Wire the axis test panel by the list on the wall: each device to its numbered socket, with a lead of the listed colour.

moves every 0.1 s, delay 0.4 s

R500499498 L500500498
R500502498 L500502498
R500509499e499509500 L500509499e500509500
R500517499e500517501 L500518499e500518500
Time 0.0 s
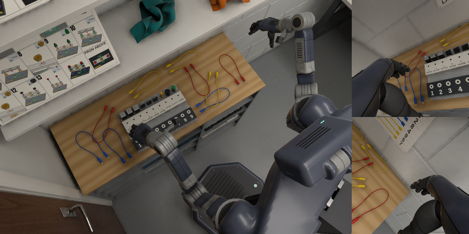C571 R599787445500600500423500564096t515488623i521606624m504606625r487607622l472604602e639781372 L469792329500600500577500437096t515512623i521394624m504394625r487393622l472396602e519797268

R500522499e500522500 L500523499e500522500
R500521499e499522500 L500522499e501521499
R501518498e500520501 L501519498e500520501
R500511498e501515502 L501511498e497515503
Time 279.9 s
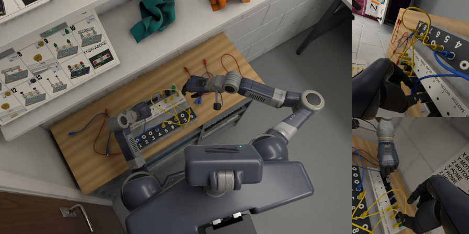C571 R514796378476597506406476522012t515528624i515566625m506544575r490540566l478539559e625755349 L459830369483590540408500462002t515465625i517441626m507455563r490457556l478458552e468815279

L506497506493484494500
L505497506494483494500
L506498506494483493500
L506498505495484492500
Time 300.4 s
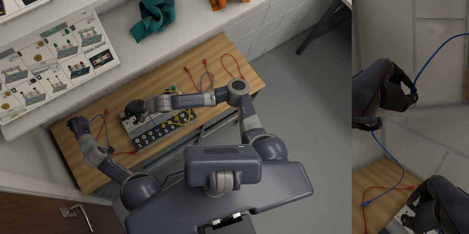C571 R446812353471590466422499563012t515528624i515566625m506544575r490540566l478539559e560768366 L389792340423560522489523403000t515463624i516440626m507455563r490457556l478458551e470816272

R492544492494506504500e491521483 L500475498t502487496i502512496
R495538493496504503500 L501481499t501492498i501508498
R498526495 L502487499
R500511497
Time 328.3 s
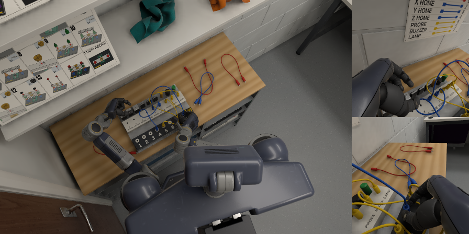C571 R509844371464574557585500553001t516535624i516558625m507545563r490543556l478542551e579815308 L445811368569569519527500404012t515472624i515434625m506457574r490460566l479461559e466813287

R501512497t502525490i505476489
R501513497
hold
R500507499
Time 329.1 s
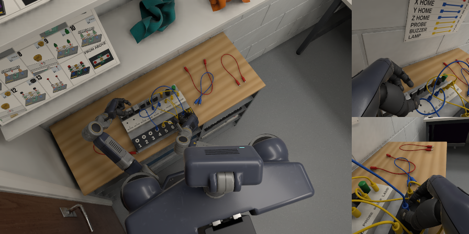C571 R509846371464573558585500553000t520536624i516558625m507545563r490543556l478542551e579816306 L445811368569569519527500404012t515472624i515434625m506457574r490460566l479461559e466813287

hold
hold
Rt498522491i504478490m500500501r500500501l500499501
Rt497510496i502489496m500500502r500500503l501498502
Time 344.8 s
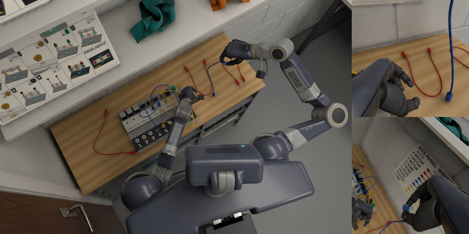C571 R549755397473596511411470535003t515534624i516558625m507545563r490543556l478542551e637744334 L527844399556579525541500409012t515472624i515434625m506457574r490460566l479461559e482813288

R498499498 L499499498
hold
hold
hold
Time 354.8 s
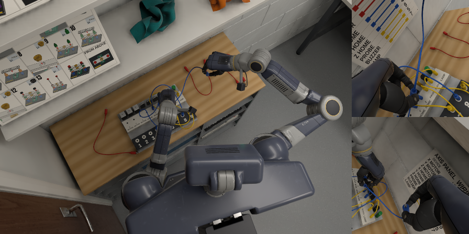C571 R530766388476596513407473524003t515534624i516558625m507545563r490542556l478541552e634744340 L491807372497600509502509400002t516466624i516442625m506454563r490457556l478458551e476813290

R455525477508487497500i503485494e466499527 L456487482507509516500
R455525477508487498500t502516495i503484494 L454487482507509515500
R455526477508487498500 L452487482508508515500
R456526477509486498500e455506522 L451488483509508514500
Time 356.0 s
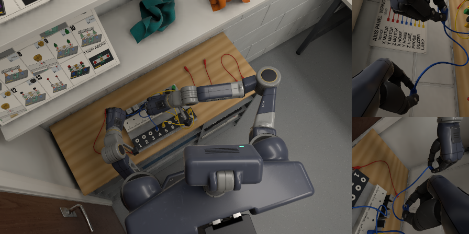C571 R471800360473591532409487460001t515535624i517558625m507545562r490543556l478542551e586748370 L428788352449569550454527415002t515466624i516442625m506454563r490457556l478458551e473816268

R459528479508487503500
R460528479507488504500
R461529480507488504500e458511484 L503499499
R461530481507488504500
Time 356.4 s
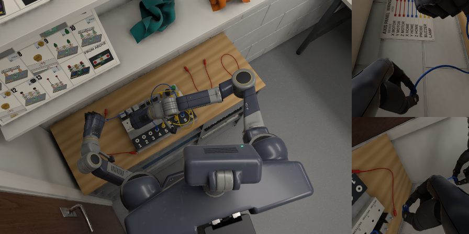C571 R451813351464585537420492440001t515535624i517558625m507545562r490543556l478542551e565754371 L408784347446559560446530421002t515466624i516442625m506454563r490457556l478458551e467816277

R462532482506489504500
R473539487506489505500t503515495
R486546493505490505500
R496546498504492504500
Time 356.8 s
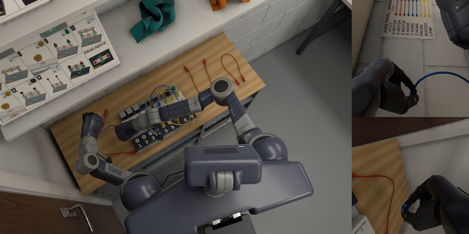C571 R433825342453579539433496426001t515535624i517558625m507545562r490543556l478542551e546760365 L408784347446560560446530421002t515466624i516442625m506454563r490457556l478458551e465815278

R502543500503494503500
R503535501502496502500t502513495i501487495
R502526500t502508497i500492497
R501513499t502506498i500494498
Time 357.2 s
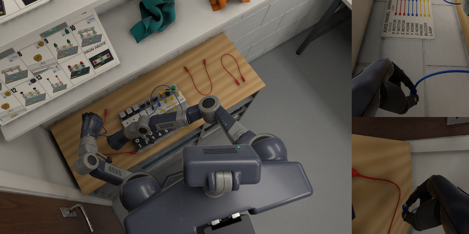C571 R422843337442573536446499416001t516535624i517558625m507545562r490543556l478542551e536777352 L408784347446560559446530421002t515466624i516442625m506454563r490457556l478458551e465815278

Rm500500501
R502499500t501507498r500500501l500499501
hold
hold
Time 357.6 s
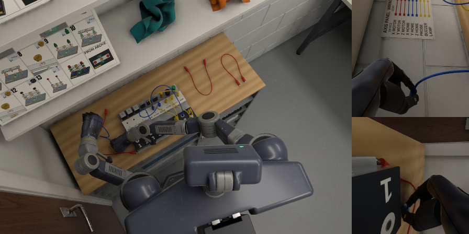C571 R422857337439571535450500413002t516534624i516558625m507545562r490543556l478542551e536790341 L408784347446560560446530421002t515466624i516442625m506454563r490457556l478458551e465815278

hold
R502499500 L502499499
R503499501 L503499500
hold
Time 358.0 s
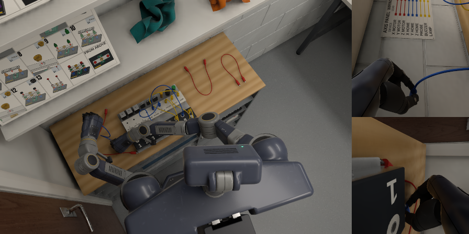C571 R422857337439571535450500413002t517534624i516558625m507545563r490543557l478541551e536791340 L408784347446560560446530421002t515466624i516442625m506454563r490457556l478458551e465815278

Rt499507498
hold
hold
hold
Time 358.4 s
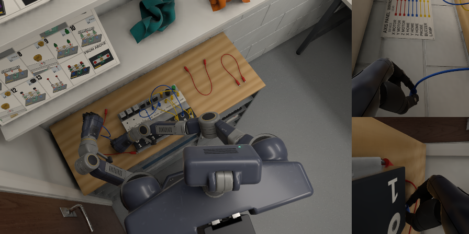C571 R422857338439571535450500413002t517534624i516558625m507545563r490543557l478541552e536791340 L408784347446560560446530421002t515466624i516442625m506454563r490457556l478458551e465816278

hold
Rt501504499i501496499
Rt500501500i500499500
Rt500499500i500501500
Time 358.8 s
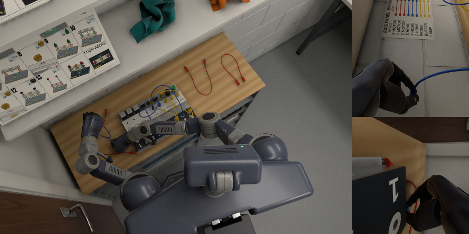C571 R422857338439571535450500413002t515534624i516558625m507545563r490543557l478541552e536791340 L408784347446560560446530421002t515466624i516442625m506454563r490457556l478458551e466816278

Rt500497500i500502500
Rt500496500i500504500
Ri499504500
Rt500498500
Ri500502500m500500502r500498503l500499503
Rt500499500i500502500m500497505r500499503
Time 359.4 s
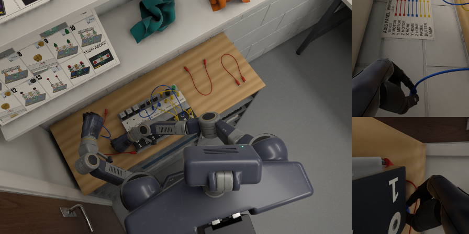C571 R422857338439571535450500413005t515533624i516560625m507545563r490543557l478541552e536791340 L408784347446560560446530421002t515466624i516442625m506454563r490457556l478458551e466816278

Rm500499504r500497504
R501494499m499499507r500497504l501498503e499495505 L496499495500499501500
R500485499500502499500t500499500r500498504l501498503e500487513 L484498485500495501500
R500478499498505497500m499500505r500500502l501499503e497477520 L474495477500491500500
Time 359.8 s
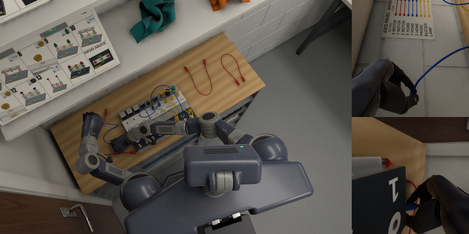C571 R422857338439571535450500413010t515530624i515564625m507545564r490543557l478541552e536791340 L408784347446560560446530421002t515466624i516442625m506454563r490457556l478458551e466816278

R500477498496509495500m500500502r500500502e490464523 L474492477500487500500
R500478499495513493500m500501502r500500502l500500502e482453521 L478488481500484500500
R500480499494515492500r500500502 L486479487500483500500
R500481499493515492500r500501501l500500501 L494471494500484501500
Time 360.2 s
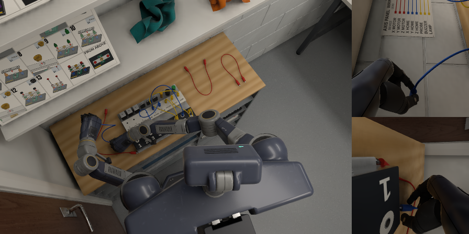C571 R422855338440571536449500414011t515529624i515566625m506543571r490539563l479539556e536788343 L405784344444559558448529420002t515466624i516442625m506454563r490457556l478458551e465815278

R501482500493515492500m500500501r500501501l500501501 L500469498500487501500
R502482501492516493500e483464498 L502472500500490500500
R502483503492516494500e487472497 L502478500
R503485505492516494500e493480498 L502484499
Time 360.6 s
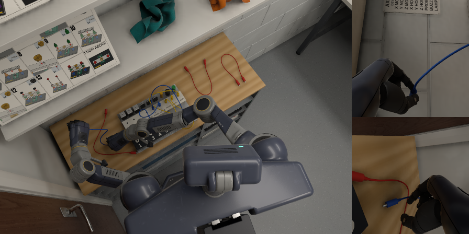C571 R422846338453579540435500424011t515528624i515566625m506544574r490539565l479538559e529770352 L394779336433559544467530410002t515466624i516442625m506454563r490457556l478458551e461814281

R504486505491516494500e498487500 L501491499
R505487506491515494500e500490501
R506488507490515495500e501491502 L502499499
R506488508490515496500
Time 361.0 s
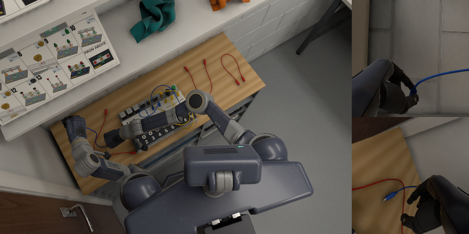C571 R423839339471587539420501440011t515528624i515566625m506543574r490540566l478539560e522753351 L394767335427559534480530407002t515466624i516442625m506454563r490457556l478458551e455811290

R506489508491515496500 Lt503484494i503516494
R505489508491515497500
R506489508490515498500
R506490509490515498500
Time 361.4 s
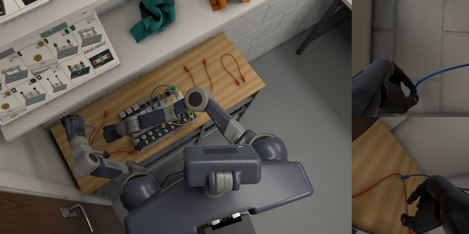C571 R425834342487594532408501460011t515528624i515566625m506543574r490540566l478539560e522748352 L394765335427559534481530406002t515466624i516442625m506454563r490457556l478458551e453809292

R507490509490515498500
R507490509490515499500e505495505
R507491509490515500500e505494505
R507491509490515500500
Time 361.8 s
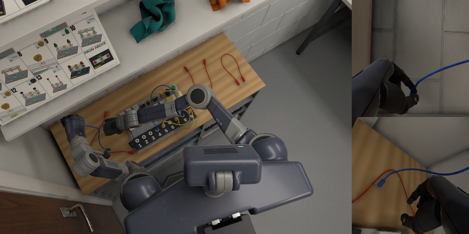C571 R427830345498598519402501482011t515528624i515566625m506543574r490540566l478539560e523745354 L394765335427559534480530406002t515465624i516442625m506454563r490457556l478458551e453809292

R508491510489515501500
R509492511490515502500
R509496511490515502500
R508500510490515502500
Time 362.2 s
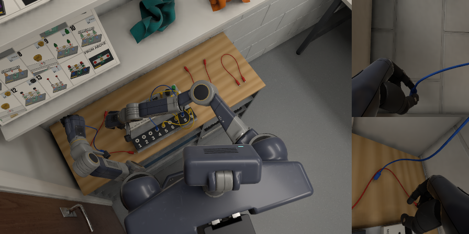C571 R430826349502600504400502504011t515528624i515566625m506543574r490540566l478539560e526742356 L394765335427559534480530406002t515465624i516442625m506454563r490457556l478458551e453809292

R505506506490515503500e503502504
R501511501491515504500
R500514498491515504500
R500515496491515505500
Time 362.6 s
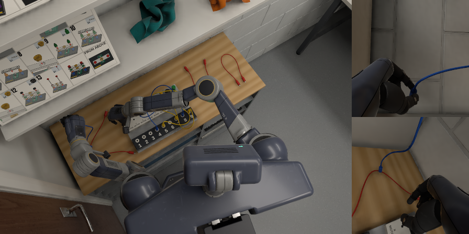C571 R433823353499599488404502527011t515528624i515566625m506543574r490540566l478539560e531741359 L394765335427559534480530406002t515465624i516442625m506454563r490457556l478458551e453809292

R500516497491515506500
R499516497492515506500e497512498
R499518496492515506500e500519499
R499520494492515507500e504528500
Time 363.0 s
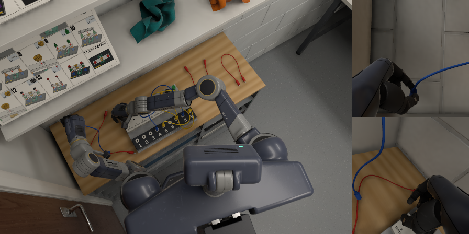C571 R433827354489596474412503547011t515528624i515566625m506543574r490540566l478539560e532742360 L394765335427559534480530406002t515465624i516442625m506454563r490457556l478458551e453809292

R498522494494512506500e505535498
R497523495496509504500
R498515497
R500505498500502501500
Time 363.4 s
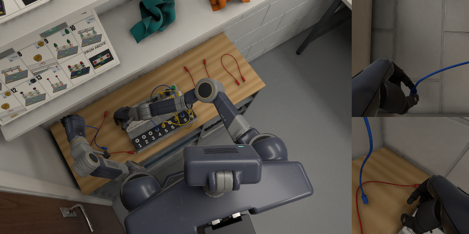C571 R431835353475591466424503565011t515528624i515566625m506543574r490540566l478539560e531747359 L394765335427559534480530406002t515465624i516442625m506454563r490457556l478458551e453809292

hold
hold
hold
hold
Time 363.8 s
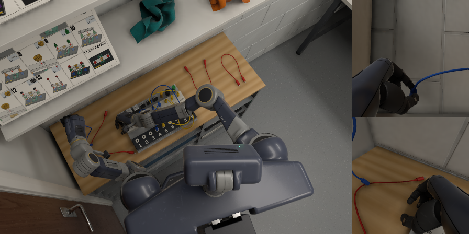C571 R430844351465587464434504575011t515528624i515566625m506543574r490540566l478539560e533759358 L394765335427559534480530406002t515465624i516442625m506454563r490457556l478458551e453809292

hold
hold
hold
hold
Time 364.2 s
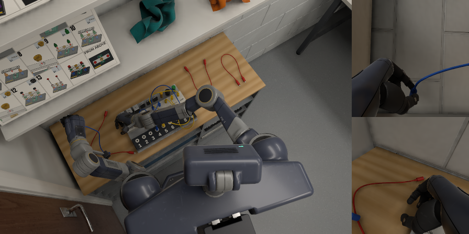C571 R430843351464587465434503575011t515528624i515566625m506543574r490540566l478539560e533760358 L394765335427559534480530406002t515465624i516442625m506454563r490457556l478458551e453809292

hold
hold
hold
hold
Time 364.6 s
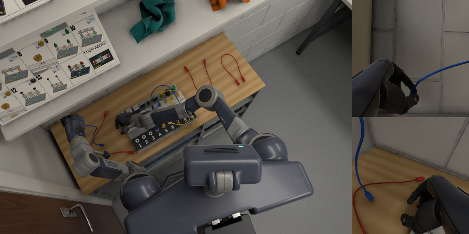C571 R430843351464587465434503575011t515528624i515566625m506543574r490540566l478539560e533760358 L394765335427559534480530406002t515465624i516442625m506454563r490457556l478458551e453809292

hold
hold
hold
hold
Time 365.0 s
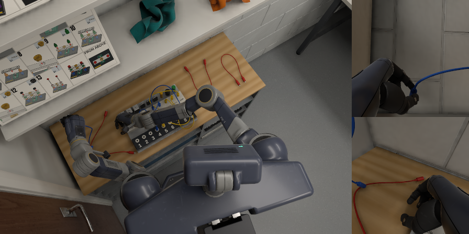C571 R430843351464587465434503575011t515528624i515566625m506543574r490540566l478539560e533760358 L394765335427559534480530406002t515465624i516442625m506454563r490457556l478458551e453809292

hold
hold
hold
hold
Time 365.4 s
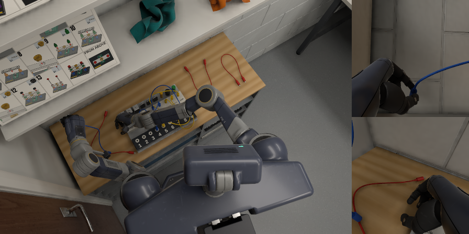C571 R430843351464587465434503575011t515528624i515566625m506543574r490540566l478539560e533760358 L394765335427559534480530406002t515465624i516442625m506454563r490457556l478458551e453809292

hold
hold
hold
hold
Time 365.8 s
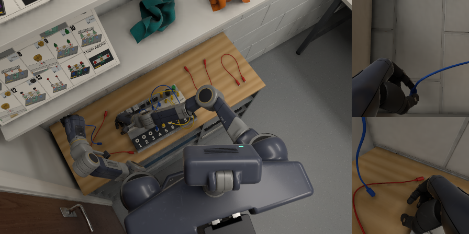C571 R430843351464587465434503575011t515528624i515566625m506543574r490540566l478539560e533760358 L394765335427559534480530406002t515465624i516442625m506454563r490457556l478458551e453809292

hold
L502502500
L502506500
L501508499
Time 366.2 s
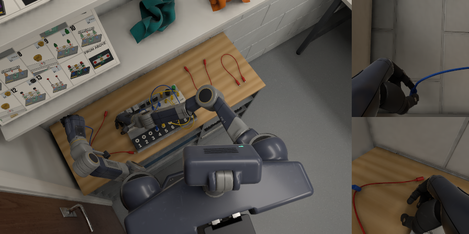C571 R430843351464587465434503575011t515528624i515566625m506543574r490540566l478539560e533760358 L394765335427559534480530406002t515465624i516442625m506454563r490457556l478458551e453809292

L501507498
L501504499
hold
hold
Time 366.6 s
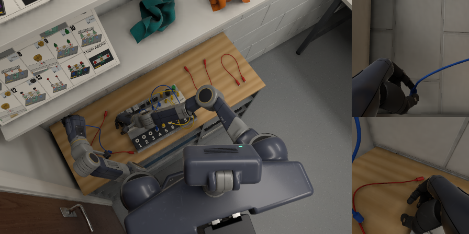C571 R430843351464587465434503575011t515528624i515566625m506543574r490540566l478539560e533760358 L394767335427559534480529406002t515465624i516442625m506454563r490457556l478458551e454810290

hold
Lt503485495i502517493
hold
hold
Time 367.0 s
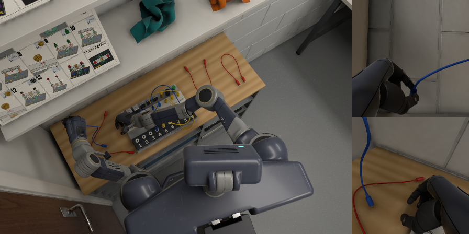C571 R430843351464587465434503575011t515528624i515566625m506543574r490540566l478539560e533760358 L394769335427559534480530406002t515465624i516442625m506455563r490457556l478458551e456811288

hold
hold
hold
hold
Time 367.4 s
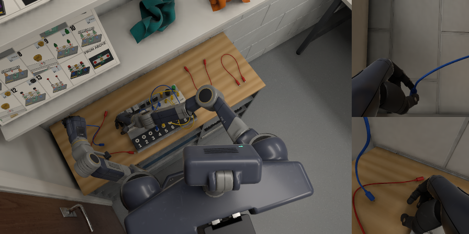C571 R430843351464587465434503575011t515528624i515566625m506543574r490540566l478539560e533760358 L394769335427559534480530406002t516465624i516442625m506455563r490457556l478458551e456811288

hold
hold
hold
hold
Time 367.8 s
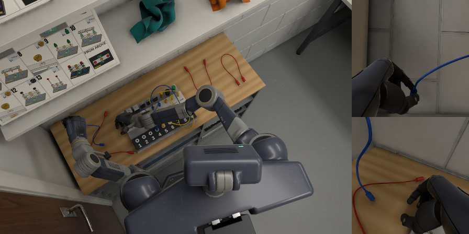C571 R430843351464587465434503575011t515528624i515566625m506543574r490540566l478539560e533760358 L394769335427559534480530406002t516466624i516443625m506455563r490457556l478458551e456811288

hold
hold
hold
hold
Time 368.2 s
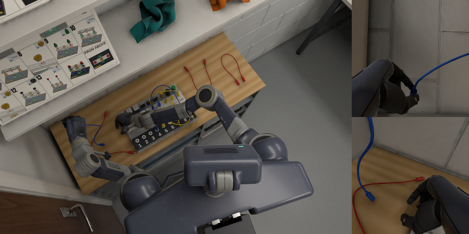C571 R430843351464587465434503575011t515528624i515566625m506543574r490540566l478539560e533760358 L394769335427559534480530406002t516466624i516443625m506455563r490457556l478458551e456811288

hold
hold
hold
hold
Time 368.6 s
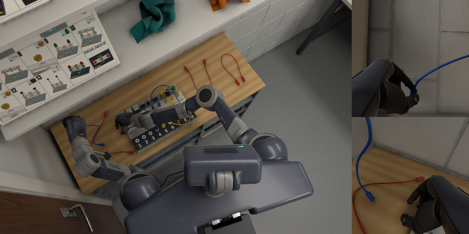C571 R430843351464587465434503575011t515528624i515566625m506543574r490540566l478539560e533760358 L394769335427559534480530406002t516466624i516443625m506455563r490457556l478458551e456811288

hold
Lt501484495
hold
hold
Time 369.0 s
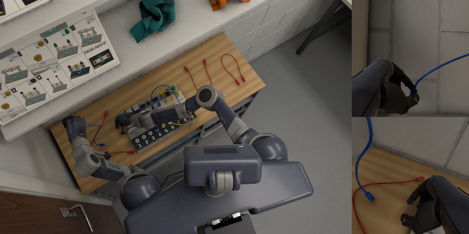C571 R430843351464587465434503575011t515528624i515566625m506543574r490540566l478539560e533760358 L394769335427559534480530406002t516466624i516443625m506455563r490457556l478458551e456811288

hold
hold
hold
hold
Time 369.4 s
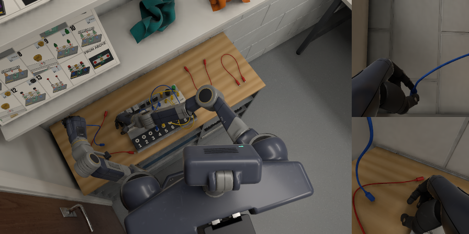C571 R430843351464587465434503575011t515528624i515566625m506543574r490540566l478539560e533760358 L394769335427559534480530406002t516466624i516443625m506455563r490457556l478458551e456811288

hold
L502497499
L502496499
L501495499
L501495499
hold
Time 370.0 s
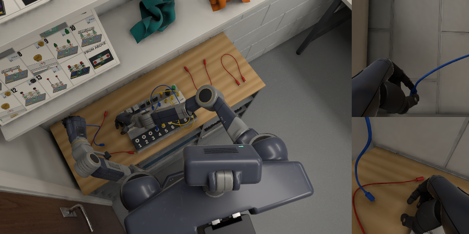C571 R430843351464587465434503575011t515528624i515566625m506543574r490540566l478539560e533760358 L394769335427559534480530406002t516466624i516443625m506455563r490457556l478458551e456811288

hold
hold
hold
hold
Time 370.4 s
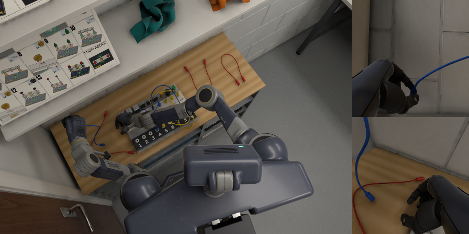C571 R430843351464587465434503575011t515528624i515566625m506543574r490540566l478539560e533760358 L394767335427559534480530406002t516466624i516443625m506455563r490457556l478458551e455810290

L509499504
L516499508
L519498510
L519498510
L519499510
L518499509
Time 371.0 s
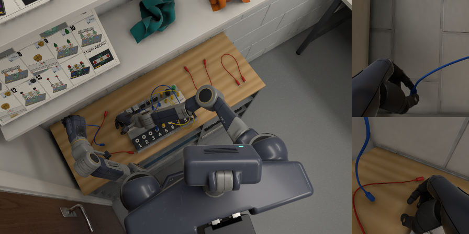C571 R429843351464587465434503575011t515528624i515566625m506543574r490540566l478539560e533760358 L395767336427559534481530406002t516466624i516443625m506455563r490457556l478458551e455811290

L518499510
L517499509
L511499505
L505499501
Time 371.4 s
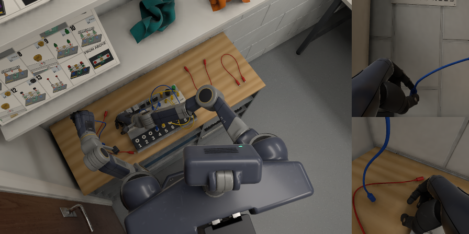C571 R430843351464587465434503575011t515528624i515566625m506543574r490540566l478539560e533760358 L402767341427559534481529406002t516466624i516443625m506455563r490457556l478458551e459812289

hold
hold
Lt500484494
hold
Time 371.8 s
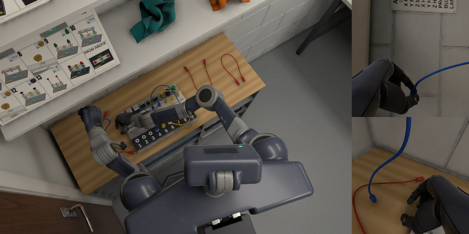C571 R430843351464587465434503575011t515528624i515566625m506543574r490540566l478539560e533760358 L409767344427559534481529406002t516466624i516443625m506455563r490457556l478458551e462812288

hold
hold
hold
hold
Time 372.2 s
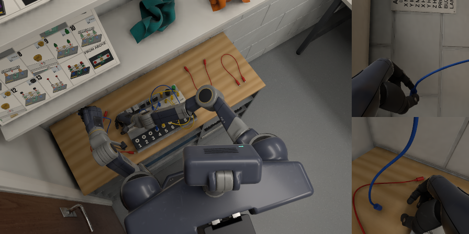C571 R429843351464587465434503575011t515528624i515566625m506543574r490540566l478539560e533760358 L409767344427559534480530406002t515466624i516443625m506455563r490457556l478458551e462812288

hold
hold
Lt503484495
hold
